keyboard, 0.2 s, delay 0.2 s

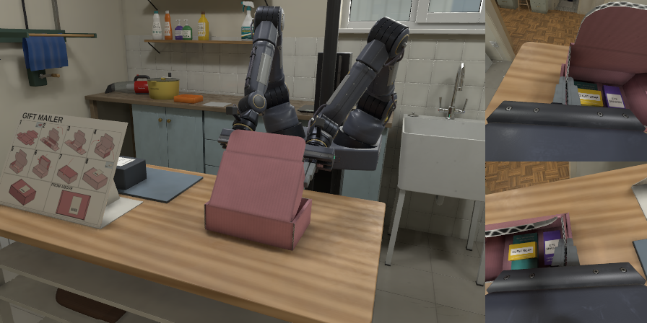R -37 358 1000, -31 72 -62, -89 2 46, 2. L 166 359 914, -36 46 -81, -92 -3 39, 2. Base. Camera 498, 0 32 95, 100 -1 0

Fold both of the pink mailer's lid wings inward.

R> f4 k2 j1 x2 L> a1 f5 w1 k2 j1 x2
